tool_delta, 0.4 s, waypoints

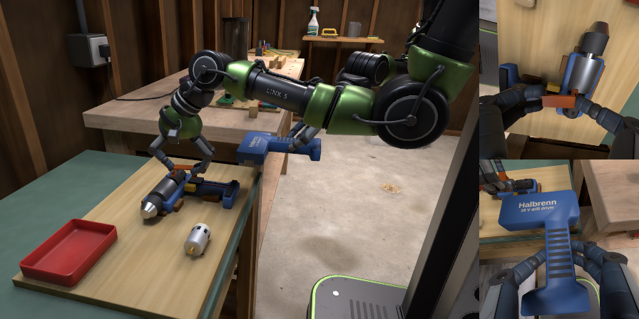R 137 291 701, -62 77 15, 24 0 97, 31, tips 0 -24 144, 12 24 146, -12 24 146. L -119 330 614, 0 100 0, -99 0 11, 38, tips 0 28 129, 12 -27 130, -12 -28 131. Base. Camera 1183, 1 44 90, 100 -2 0

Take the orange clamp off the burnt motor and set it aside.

R500500500501501501485t500541477i500461479m500461479 L568443535501500475484t500493498i500503499m500506498 B500500500
